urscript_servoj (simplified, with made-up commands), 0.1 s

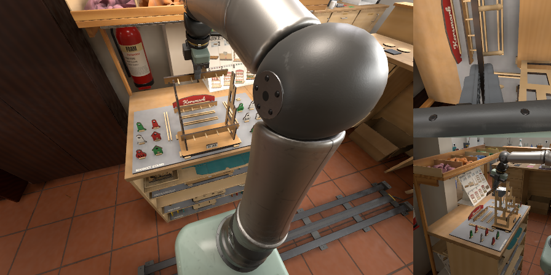R joints 5 4 7 89 -1 70 -87, 533 14 273, 29 0 -96, -96 0 -29, 5. Torso joints 394. Base. Camera 7 129 551, 62 -18 -76, -28 -96 0
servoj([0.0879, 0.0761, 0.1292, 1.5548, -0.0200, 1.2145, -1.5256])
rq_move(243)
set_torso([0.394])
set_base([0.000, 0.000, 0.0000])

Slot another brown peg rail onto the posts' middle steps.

servoj([0.0907, 0.0385, 0.1262, 1.4712, -0.0167, 1.3118, -1.5333])
rq_move(255)
